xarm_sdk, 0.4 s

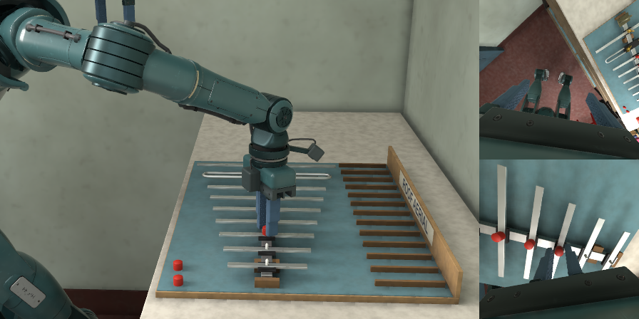R 332 -548 58, 0 0 -100, -24 -97 0, 23. L 352 -10 337, 0 0 -100, 0 -100 0, 110. Base. Camera -374 -1314 564, 60 72 -34, 77 -64 0
right.set_servo_cartesian([332.0, -547.6, 57.6, -179.8, 0.1, -13.7])
right.set_gripper_position(175)
left.set_servo_cartesian([352.1, -9.8, 336.6, 180.0, 0.0, 0.0])
left.set_gripper_position(850)
base.move(0.0, 0.0, 0.0)

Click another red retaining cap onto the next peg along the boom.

right.set_servo_cartesian([308.6, -542.1, 77.8, -179.8, 0.1, -13.7])
base.move(0.1, -0.1, 0.0)
